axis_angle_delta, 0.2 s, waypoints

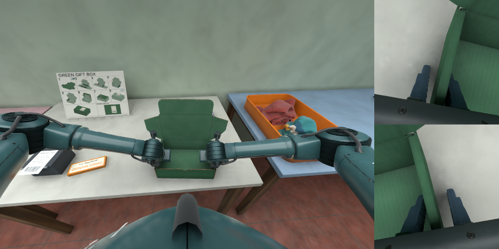R 452 -118 26, 46 -12 -88, -7 -99 10, 34. L 457 131 24, 45 8 -89, 2 -100 -8, 22. Base. Head 0 41. Camera 109 0 542, 75 0 -66, 0 -100 0

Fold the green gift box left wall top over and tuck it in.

right position: 0.1 0.0 -0.8; rotation: -0.60 -0.75 -0.28 0.7
left position: 0.2 0.3 -1.8; rotation: 0.56 -0.61 0.56 2.5
base: 0.0 0.0 0.0
